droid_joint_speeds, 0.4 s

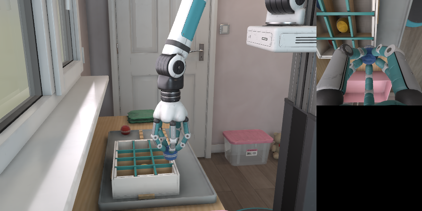R joints -36 61 94 1 25 -97, 494 321 883, 0 0 -100, -68 73 0, 29, tips 0 -22 146, 22 -7 146, 13 18 146, -14 19 146, -23 -7 146. Torso joints 877. Base. Camera 512 1178 1256, 2 -96 -27, -100 -2 -1

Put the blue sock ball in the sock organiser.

[0.39, 0.17, -0.42, 0.00, 0.25, -0.38, 0.91, 0.000, 0.000, 0.000, 0.000, 0.000, 0.000, 0.000, 0.000, 0.000, 0.000, 0.000, 0.000, 0.000, 0.000, 0.000, 0.000, 0.000, 0.000, 0.000]
